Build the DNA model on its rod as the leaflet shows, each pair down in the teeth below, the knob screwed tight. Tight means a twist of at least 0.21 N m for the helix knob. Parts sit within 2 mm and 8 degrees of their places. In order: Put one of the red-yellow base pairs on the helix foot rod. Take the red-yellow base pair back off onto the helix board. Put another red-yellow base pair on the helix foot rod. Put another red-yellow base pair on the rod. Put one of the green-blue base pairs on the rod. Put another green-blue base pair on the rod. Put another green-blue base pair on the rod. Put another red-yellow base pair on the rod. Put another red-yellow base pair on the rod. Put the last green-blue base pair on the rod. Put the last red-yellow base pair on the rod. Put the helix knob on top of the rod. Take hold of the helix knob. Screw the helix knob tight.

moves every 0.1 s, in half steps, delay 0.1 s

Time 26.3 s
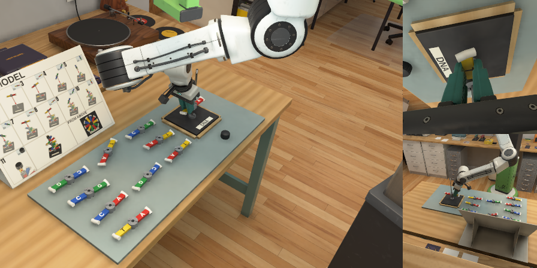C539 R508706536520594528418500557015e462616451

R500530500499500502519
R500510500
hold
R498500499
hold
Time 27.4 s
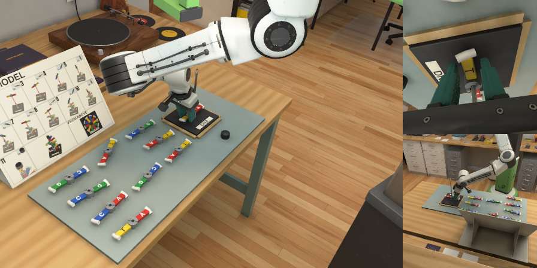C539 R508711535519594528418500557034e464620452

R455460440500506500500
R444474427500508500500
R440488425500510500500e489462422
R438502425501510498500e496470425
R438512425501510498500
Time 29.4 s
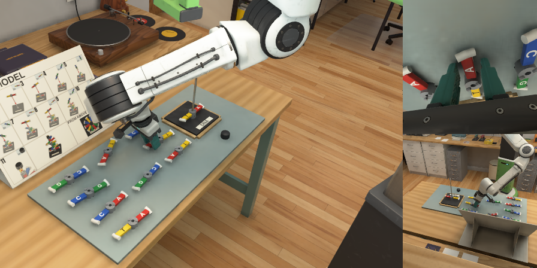C539 R479718501523594525427500568031e464615419

hold
hold
hold
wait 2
R502476501
R500450504500498500500
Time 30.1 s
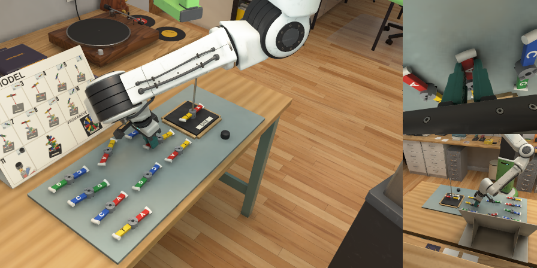C539 R479718501523594526427500568015e464615419

R493428521500486500500
R488414540498474499500
R492410555498468499500e474446526
R500412563500466500500e474446537
R513414564500464500500e477450540
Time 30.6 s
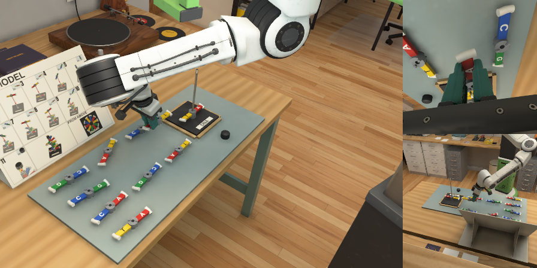C539 R478700509519594528417500556015e460604420

R522414561500464500500e481456542
R535416558500466500500e484460545
R542418554500466500500e485464546
R552420547500466500500e489474547
R559422542501466498500e498506542
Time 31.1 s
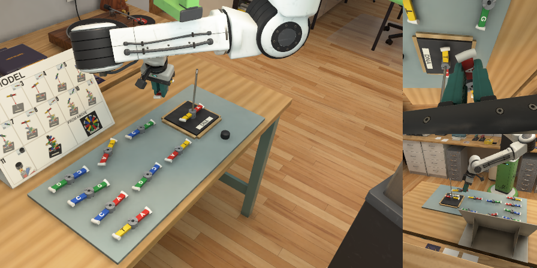C539 R484678524509594533404500527015e455592432

R563424537500466500500e497508549
R564428533500468500500
R555444525500478500500
R541462517500488500500
R522480509
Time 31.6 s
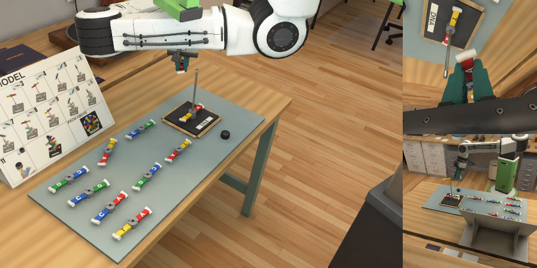C539 R500659533500594534400500500015e454591446

hold
hold
hold
R516504498
R535508495
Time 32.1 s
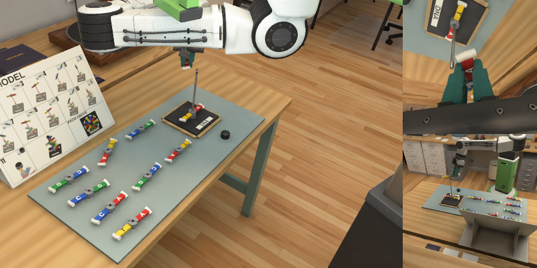C539 R503656534499594534400500498015e454590449

R544512494502500501500
R541516495
R527520498
R514520502
R507516505
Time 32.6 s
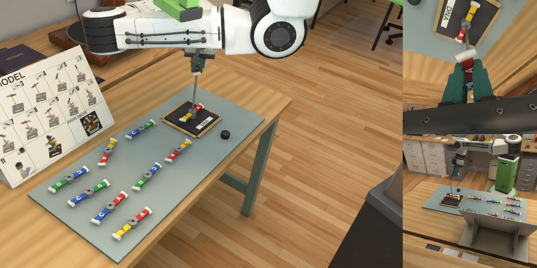C539 R512661533499594535400499498015e455595454

R503516508
R502528505e501512503
R500542500e503520497
R499564497e509536495
R500582500e511548494
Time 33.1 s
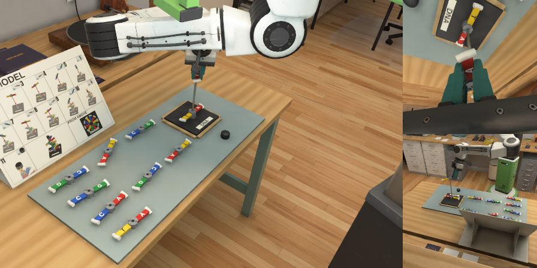C539 R512669534499594535400499498015e456599455

R500590500e515552495
R500590500e517550496
R500590500e517548496
R500590500e519548497
R501584498e518544499
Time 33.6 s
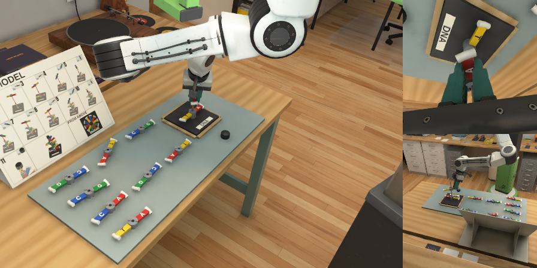C539 R512693535499594535400500498015e460612455

R501572498e518538499
R501548498e513526499
R500526500501500498519e508514501
R500512500
R500504500500500500500
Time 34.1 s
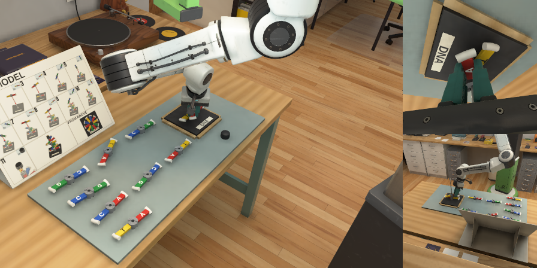C539 R512707534499594535400500498015e464620454

hold
hold
hold
hold
hold
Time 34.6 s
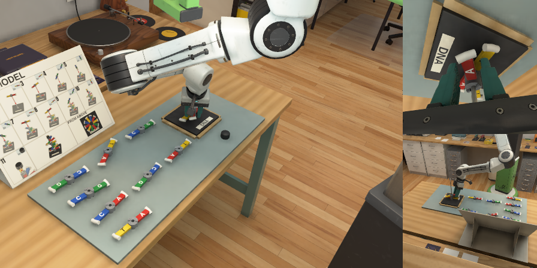C539 R512707534499594535400500498034e464620454

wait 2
Re507514488
Re521542465
Re533562451
Re540568450
Re546566452
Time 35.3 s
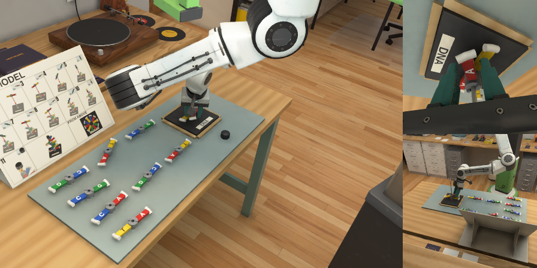C539 R512707534499594535400500498034e468628448

Re553566455
Re558564459
R503500499e562562465
Re567558469
Re569556474
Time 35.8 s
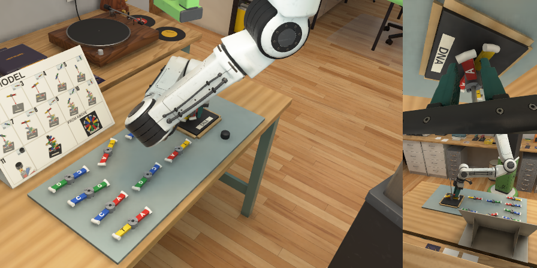C539 R513707534499594535400500498034e482645437

Re574552479
Re576550484
Re576546488
Re577542493
R500500500e577536497
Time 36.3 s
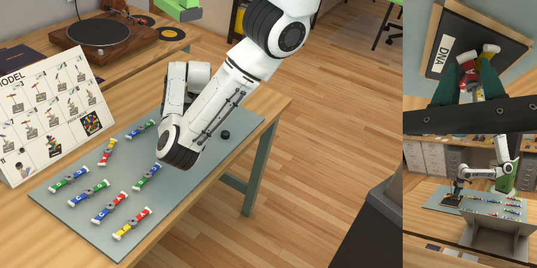C539 R512707534499594535400500498034e501658431

R499496497e565528499
R495482487e530510491
R482470471500502500500e493492475
R457472448500508500500e465476453
R432480433500516500500e453466435
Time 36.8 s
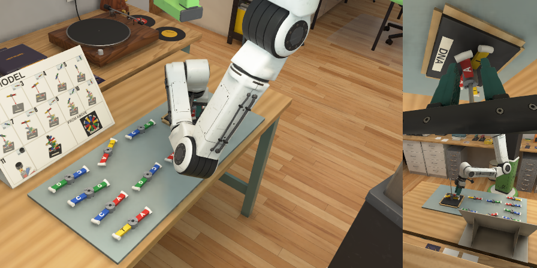C539 R511704531499594535400500499034e512663428

R424486427500520500500e451458430
R421490429498524499500e456454434
R421492429498524499500e461454438
R421492429500524500500e468454441
R421492429500524500500e483464447
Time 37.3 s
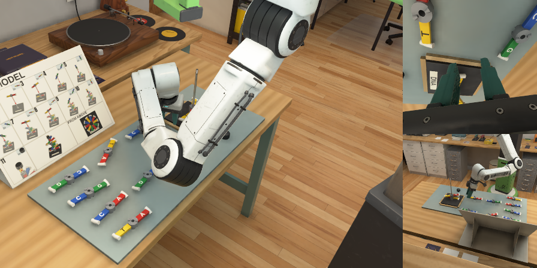C539 R489700511506594534402500519034e500652411

R421494430500524500500e488468456
R421496430500524500500
R419496428500524500500
R419498428500524500500
R421500430500524500500
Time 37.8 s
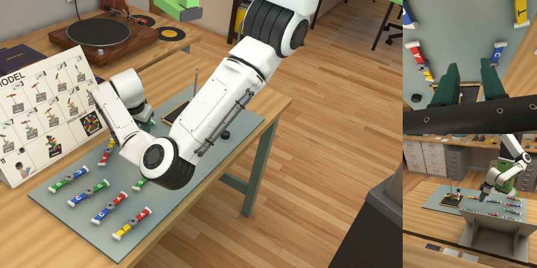C539 R468699493514594532408500540034e495642400

R420502432500524500500
R420504432500524500500
R419504430500524500500
R419506430500524500500
R421510430499518502500
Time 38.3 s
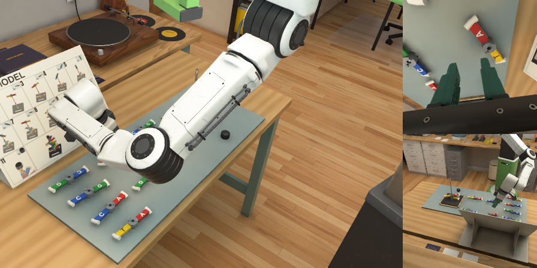C539 R447700475521594528419500559034e488633396

R421514430499510502500
R422516427
R424520427e472480515
R425528430
R431532437
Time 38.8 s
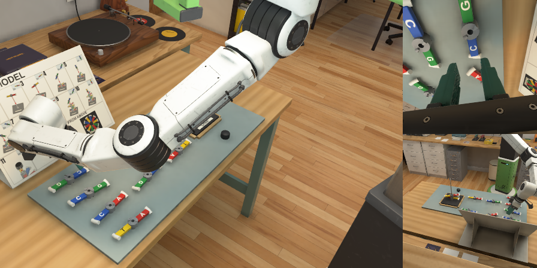C539 R428704458522594527423500564034e482628399

R448532453
R467526471
R484516487
hold
hold
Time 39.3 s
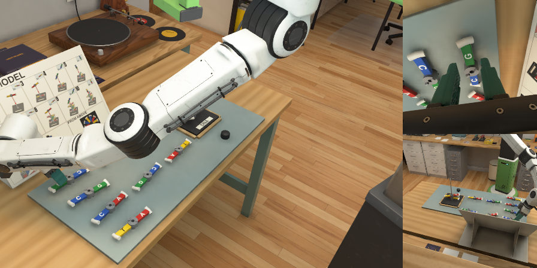C539 R416711447522594527423500564034e476627406

R502514501
R504528502
R505534504
R501532503500500500466
R502522501
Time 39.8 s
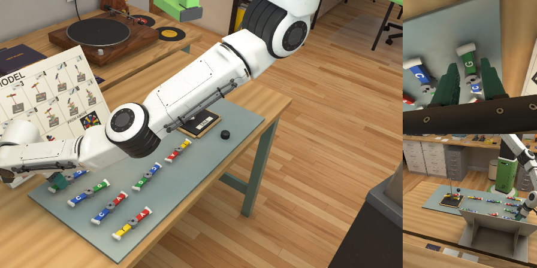C539 R416715447522594527423500564034e476628409

R500510500
hold
hold
hold
hold
